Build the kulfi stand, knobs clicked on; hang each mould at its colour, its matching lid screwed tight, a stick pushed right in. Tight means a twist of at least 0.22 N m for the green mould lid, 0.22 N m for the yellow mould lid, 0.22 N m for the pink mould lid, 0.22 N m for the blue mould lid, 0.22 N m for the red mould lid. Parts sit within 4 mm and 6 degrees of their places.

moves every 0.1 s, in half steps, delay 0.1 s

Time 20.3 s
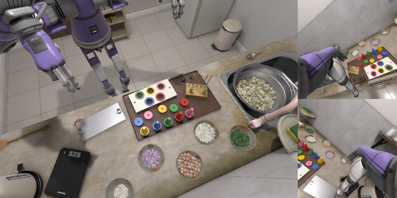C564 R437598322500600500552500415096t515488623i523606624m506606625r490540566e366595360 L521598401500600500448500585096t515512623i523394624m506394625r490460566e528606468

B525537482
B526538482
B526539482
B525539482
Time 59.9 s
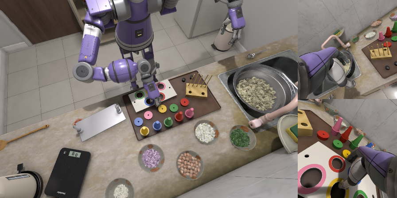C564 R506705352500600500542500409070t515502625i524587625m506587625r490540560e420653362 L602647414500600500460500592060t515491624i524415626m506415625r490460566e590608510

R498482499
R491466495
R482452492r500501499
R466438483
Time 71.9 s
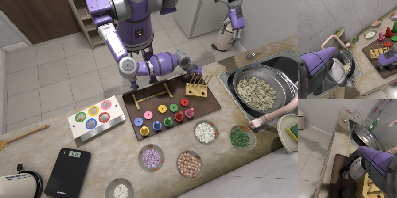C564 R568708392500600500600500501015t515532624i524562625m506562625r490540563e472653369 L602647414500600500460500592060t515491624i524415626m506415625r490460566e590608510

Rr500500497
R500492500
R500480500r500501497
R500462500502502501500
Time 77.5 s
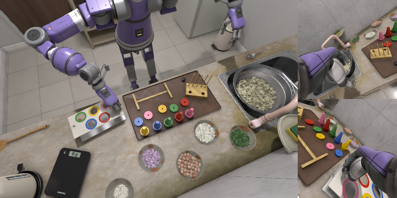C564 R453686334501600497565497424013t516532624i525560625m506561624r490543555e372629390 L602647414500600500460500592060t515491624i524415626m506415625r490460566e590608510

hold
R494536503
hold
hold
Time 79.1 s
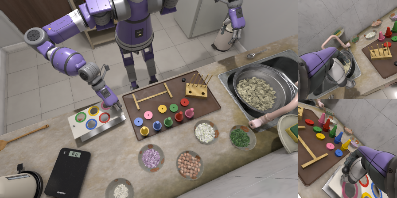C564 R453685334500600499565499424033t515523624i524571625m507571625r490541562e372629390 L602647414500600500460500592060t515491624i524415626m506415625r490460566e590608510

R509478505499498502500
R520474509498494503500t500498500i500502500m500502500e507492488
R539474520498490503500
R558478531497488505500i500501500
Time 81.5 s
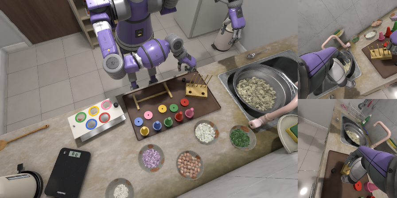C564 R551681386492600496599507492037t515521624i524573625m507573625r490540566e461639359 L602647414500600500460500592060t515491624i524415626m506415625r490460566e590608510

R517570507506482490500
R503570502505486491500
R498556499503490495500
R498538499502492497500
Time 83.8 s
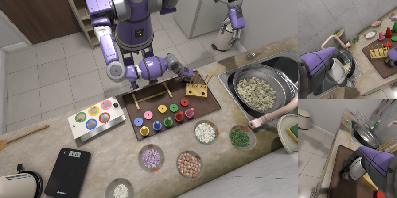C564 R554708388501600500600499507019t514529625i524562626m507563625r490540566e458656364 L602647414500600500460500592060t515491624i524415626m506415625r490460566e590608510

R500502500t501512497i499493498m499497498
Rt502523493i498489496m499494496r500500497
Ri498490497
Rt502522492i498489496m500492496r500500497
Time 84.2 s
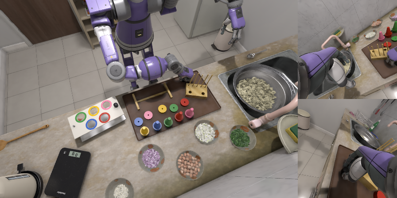C564 R554708387501600500600499507016t515530624i524561625m506561625r490540565e458656364 L602647414500600500460500592060t515491624i524415626m506415625r490460566e590608510

R500500500t502521493i498488496r500500497
R500494500 L494502494499502502500
R500484500r500500497 L486506485499502506500
R500466500502504501500 L470510469497504510500
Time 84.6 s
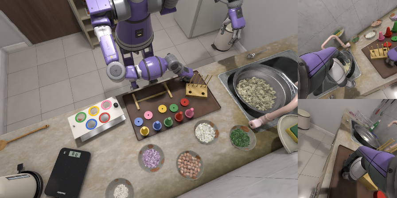C564 R554708388501600500600499507015t514531624i524561625m506561624r490540561e458656364 L602647413499600500460500592060t515491624i524415626m506415625r490460566e590608510

R501448498502506501500r500501497 L459514456495508513500
R501426498502510501500 L446518441495510518500
R500408500502514501500 L434522430494512522500
R493408496503518502500r500501498e503452483 L431524428493512521500
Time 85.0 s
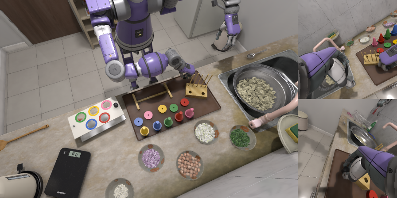C564 R554696387500600501600500503015t514531624i524561625m506561624r490541558e459651362 L592650404489599497465499594060t515491624i524415626m506415625r490460566e596612502

R484414491506520501500e494452483 L431524428492512518500
R465432480506522501500t503522492i497487495m499491496r500501499 L431522428493512517500
R446452469503524502500t503521493i498488496m499492497 L429524427493512517500
R427474458503524502500t503522492i498487495r500501500 L427526426493512517500
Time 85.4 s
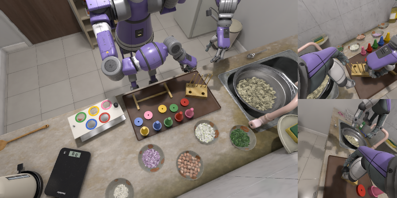C564 R551678386500600504599500488015t514531624i524561625m506561624r490542556e457642359 L577655388475597494474499597060t515491624i524415626m506415625r490460566e603620486

R414490453505522503500t503525491i498486495m500490496 L429524427492510514500
R407498449505522503500t504528489i497484494m500488495 L429522427492510509500
R405502448502524504500t504529488m500488494 L428522429493510508500e497542408
R404502447502524504500t504526490m499489495e400490505 L427524426495510504500
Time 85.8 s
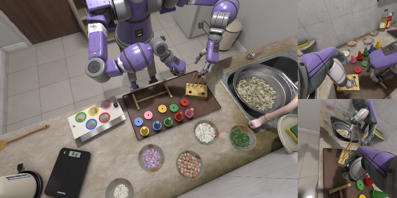C564 R533675376500600507596502471014t514531624i525561625m506561625r490543556e439641356 L561660372464593492482502598060t515491624i524415626m506415625r490460566e606631467

R406500451502524504500t504527489i496484494e402488511 L429522427495508501500
R407498449502524504500t504526490e405488517 L428522429496508500500
R405502448502524504500t504520493i496488495m500492496e404490523 L426524428497508498500
R404500447501524503500e406486531 L425520425496508495500
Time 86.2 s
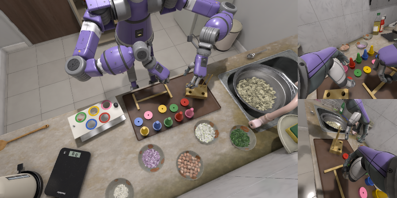C564 R512675365499600509588505454014t514532624i525561625m505560625r490543556e417639358 L545665356462592492489504599060t515491624i524415626m506415625r490460566e602640446

R404500450501524503500e412484537 L427522426498508492500
R404500450500524504500 L424522427497508489500
R405502448500524504500 L424522427498506487500
R405500448499524502500 L427522426500506484500
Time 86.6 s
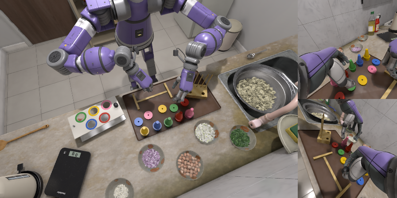C564 R491675354499600509578507438015t515531624i523562625m505560624r490543556e397636366 L529670340466594493496506600060t515491624i524415626m506415625r490460566e591645424

R405500448498526503500t502520494i498486496 L425522425501506482500
R404500450498526503500 L424522427501506482500
R403500449498526503500 L423522426502506480500
R404500447498526503500 L424522424503506479500
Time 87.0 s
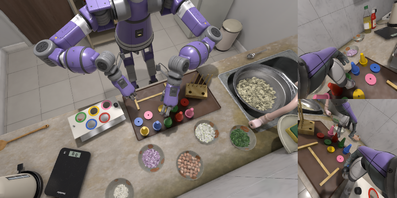C564 R471675343499600509565507425015t515531624i523561626m505560624r490543556e383632377 L513675324477597495501505600060t515491624i524415626m506415625r490460566e575644406

R405500448496526502500 L425522425504506477500
R406504451497526501500 L436520435502504480500
R404506450496526502500 L443516447501504482500
R407504449495526501500t502521492i498487495m501493497 L460512461501504487500
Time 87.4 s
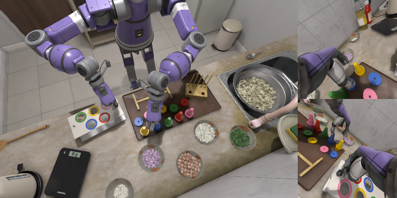C564 R450675331499600507549507413015t514531624i523561626m505560624r490543556e373628388 L497680309493600499506501600060t515491624i524415626m506415625r490460566e551639392

R405506448495528501500 L476508473501502491500e446478485
R404506450495528501500 L490504485e476484493
R406508451495528501500 Le494494499
R408508452495526501500
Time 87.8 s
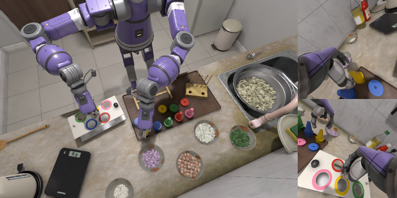C564 R429677320499600504530504405015t514531624i524561626m507560624r490543556e369625395 L491682303500600501508499600060t515491624i524415626m506415625r490460566e538634388

R406506451495526501500t503521493
R416506454496524500500t503522493i498486495
R430506462496520500500t504525491i498485494m499491496
R447504472496516500500t504524491
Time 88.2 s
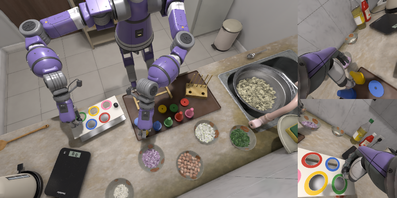C564 R409678310500600501512501401015t513531624i524560626m507561624r490543556e367624398 L491682303500600500508500600060t515491624i524415626m506415625r490460566e538634388

R466502483497510501500t503521493i497487495m499492497
R483500493497506501500m500493497
Rt504520493
hold
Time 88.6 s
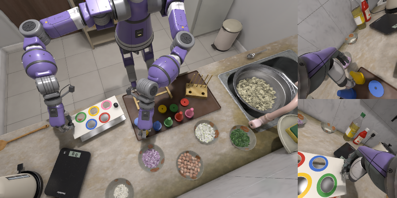C564 R401679305500600499503499400014t513531624i524560625m506561624r490543556e367624398 L491682303500600500508500600060t515491624i524415626m506415625r490460566e538634388

hold
R503506499495500497500 L500508500
R503512499488500493500 L500516500e502498501
R502516501488500493500 L499530502e502500501
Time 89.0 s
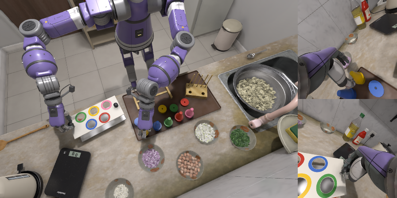C564 R401679305501600497503497400015t513531624i524560625m506561624r490543556e367624398 L492682303500600500508500600060t515491624i524415626m506415625r490460566e538635388

R501516503491500495500 L500540500
R502518501495500497500 L500554500
R502516501 L500562500
R500510500t505521493 L501560498
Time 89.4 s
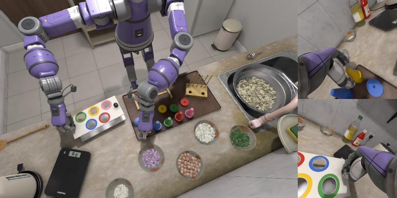C564 R402683305504599490503490401015t513531624i524560625m506561624r490543556e366623401 L491691303500600500508500600060t515491624i524415626m506415625r490460566e537637388

Rt505524492i497486495m499491497 L501558498t500497500i500502500m500503500
Rt506527490i497484493m499490496 L500550500t500494500i500504500m500505500
Rt506529488i497482492m499489495 L498538499i500504500m500505500
L500524500t499496500i500505500m500505500
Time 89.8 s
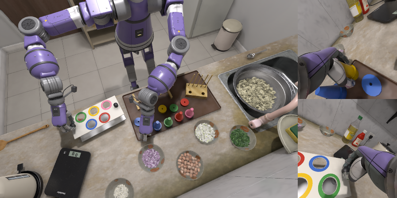C564 R402683305505599489503489401014t514531624i524560625m506560624r490543556e366623401 L492703303500600500508500600056t516488624i524417626m506418625r490460566e534643389

L501506498t499496500i500505500m500505500
L501500498i500505500m500505500
Lt500496500i500505500m500505500
Lt500496500i500506500m500505500
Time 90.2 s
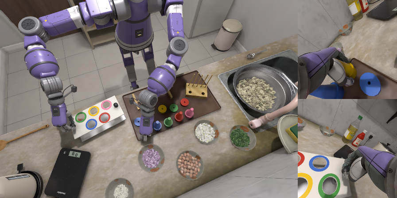C564 R402683305505599489503489401013t514532624i526560625m505560624r490543556e366623401 L492706303500600500508500600044t515483624i524423626m506424625r490460566e533644390

Lt500496500i500506500m500505500
Lt500501500i500506500m500500499
Lt501493499i500503499m500503499
Lt502480496i499508498m500508497r500500497
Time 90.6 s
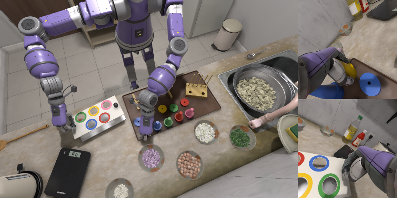C564 R402683305505599489503489401013t514532624i526560625m505560624r490543556e366623401 L492706303500600500508500600039t515482625i524429626m506428626r490460566e533644390

Ri494481492 Lt503469491i498512496m500514495
Lt503469491i498515496m500515495r500500497
Li498517496m499517495r500500497
hold
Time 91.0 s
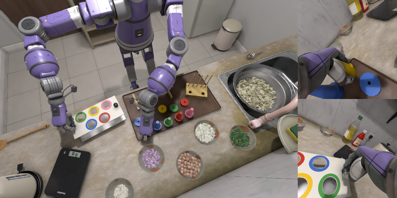C564 R402683305505599489503489401014t514531624i522561625m505560624r490543556e366623401 L492706303500600500508500600034t515478624i524429625m506429625r490460563e533644390

R500510500 Lr500500497
Lt502470490m500515494r500499497
R499506502
R501506503 Lr500499497
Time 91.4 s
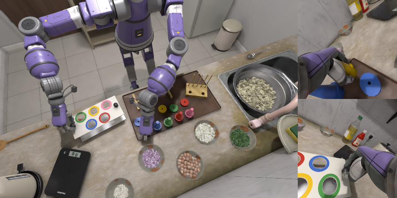C564 R402683305505599489503489401014t515531624i521561626m505560624r490543556e366623401 L492706303500600500508500600033t515478624i524430626m505430625r490459559e533644390

Rt503528489i499480492m501490496
R500502500
R499504497 Lr500499499
R501504498
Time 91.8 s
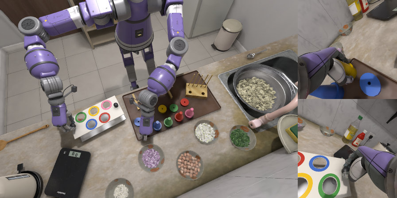C564 R402683305505599489503489401014t515531624i524561626m506560624r490543556e366623401 L492706303500600500508500600033t515478624i524430626m506430625r490458556e533644390

R498502499
hold
hold
R497500501
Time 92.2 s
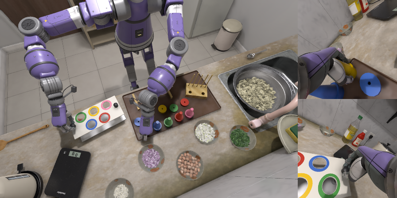C564 R402683305505599490503490401014t515531624i524561626m507560624r490543556e366623401 L492706303500600500508500600033t515478624i524430626m506430625r490457556e533644390

R496502502
R499504502t503525491i497482493m499491497
R500506500t502519494i497485494m499494498
R501506498
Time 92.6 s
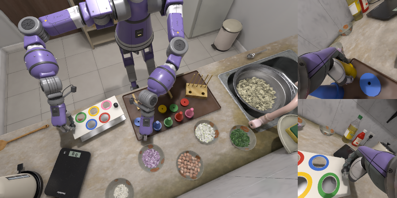C564 R401683305505599490503490401014t515531624i524561626m507561625r490543556e366623401 L492706303500600500508500600033t515478624i524430626m506430625r490457556e533644390

R501508498t503520493
R500508500
R500508500
R500508500
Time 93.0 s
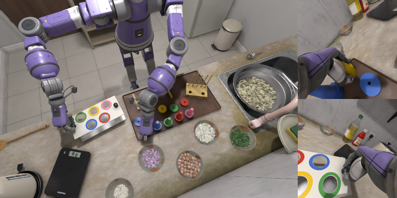C564 R401685305505599490503490401015t514530624i524560625m506561625r490543556e366623400 L492706303500600500508500600033t515478624i524430626m506430625r490457556e533644390

R500510500t504522493i497485494m500493497
R500512500t504525491i497483493m500491496
Rt505528489i497482492m500490495
R499512502t505529489i497481492
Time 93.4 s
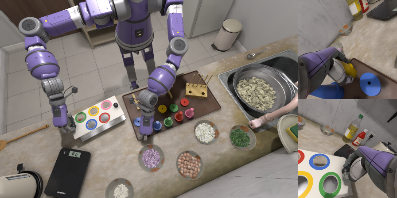C564 R402685305505599489503489401014t513531624i523560625m506560625r490543556e366623400 L492706303500600500508500600033t515478624i524430626m506430625r490457556e533644390

hold
Rm500490496
R498510499
hold
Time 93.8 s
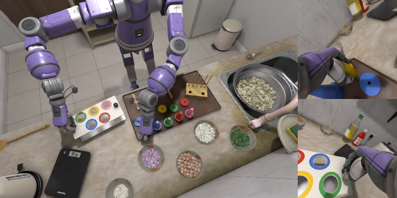C564 R402685305505599489503489401014t513531624i523560625m506560624r490543556e366623400 L492706303500600500508500600033t515478624i524430626m506430625r490457556e533644390

R500502500500500500500
hold
hold
hold
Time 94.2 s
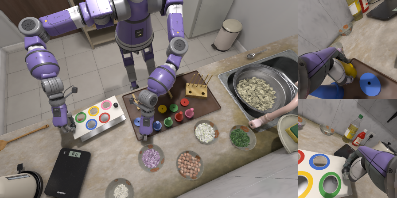C564 R402685305505599489503489401014t513531624i523560625m506560624r490543556e366623400 L492706303500600500508500600033t515478624i524430626m506430625r490457556e533644390

Lt501471491i498516495m500516494r500499500
R498506499
R498512499
R499520502
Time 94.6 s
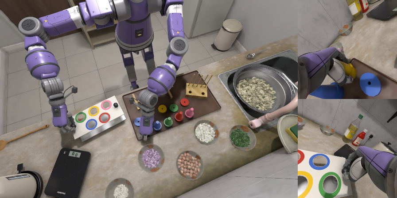C564 R401685305505599489503489401014t513531624i523560625m506560624r490543556e366623400 L492706303500600500508500600033t514478624i524430625m506430625r490457556e533644390

R498526503
R496532502
R496536502
R495540504t505529488i498485494m499488494
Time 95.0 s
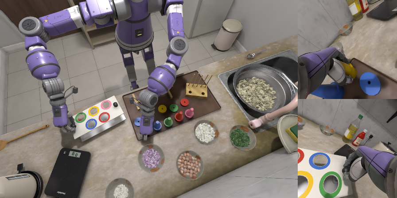C564 R401686305505599488503488401013t513532624i523560625m506561624r490543556e366623400 L492706303500600500508500600033t514478624i524431625m506430625r490457556e533644390

Lt504471491
R496540502
hold
hold
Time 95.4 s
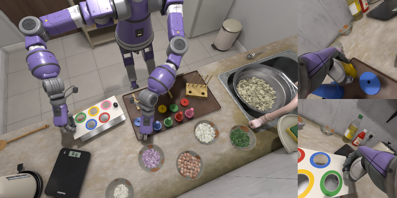C564 R401686306505599488503488401012t514535622i525562625m506563625r490543556e366623401 L492706303500600500508500600033t515478624i524430625m506430625r490457556e533644390

hold
R499516497t503517494i497489496m500490496
R500498496t501504499i499497499m500498499
R501496494t500499500i500501500m500501500
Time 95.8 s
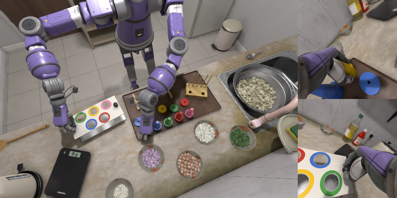C564 R401686306505599489503489401013t514534623i525563625m506563625r490543556e366623401 L492706303500600500508500600033t515478624i524430625m506430625r490457556e533644390

R501498498i500501500m500501500
Rt500500499i500502500m500502500
Rt500499500i500502500m500502500
Rt501494501i500507500m500506500r500499502
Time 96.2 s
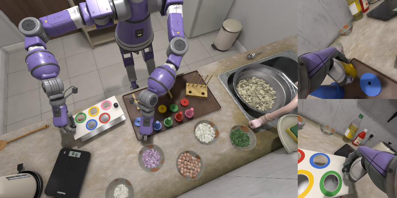C564 R402686305505599489503489401019t513532623i525565626m506566625r490543556e366623400 L492706303500600500508500600033t515478624i524430625m506430625r490457556e534644390

Rt501491501i499507500m500506500r500498506
Rt501493501i499504500m500503500r500497507
Rm500501500r500498506
R500500500i499499500r500499504 L500500500
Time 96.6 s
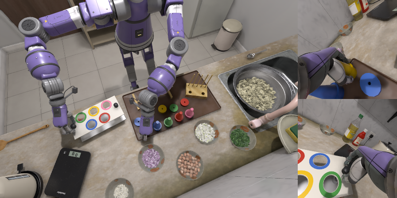C564 R401686305505599489503489401032t514524624i524572626m506571625r490540562e366623400 L492706303500600500508500600033t515478624i524430625m506430625r490457556e533644390

R500494500r500500503 L500494500
R503484499 L500482500
R512476503500498500500 L502468504501498503500
R526472508500496500500t501496501i500504500m500504500 L506456506504494509500
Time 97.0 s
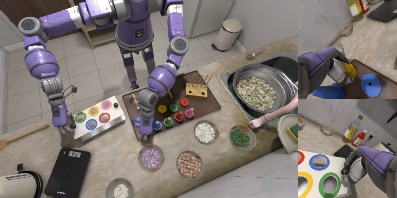C564 R402683305505599489503489401033t514523624i524571626m506571625r490540566e366623401 L491703303500600500508500600033t515478624i524430625m506430625r490457556e534643390

R546474512502492501500t501490501i500509500m500509500 L512448511508488518500
R566480517502488501500t500485500i500514500m500514500 L519444515512480528500e551476504
R587490522502484501500i500511500m500511500 L527448522518474538500e562476508
R598498526503484502500 L531450530522470547500
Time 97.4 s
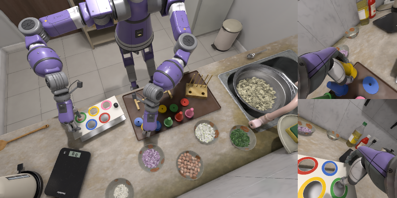C564 R413678308505599490510490401055t515512625i524582626m506582625r490540566e366623400 L494691306483598506497494600033t515478624i524430625m506430625r490457556e543639390

R604502527503482502500 L534452533526466552500
R604500527501482503500m500501500 L536452534528464551500
R601500528501482503500 L535452536531464550500
R601500528503482502500 L533450535532466548500
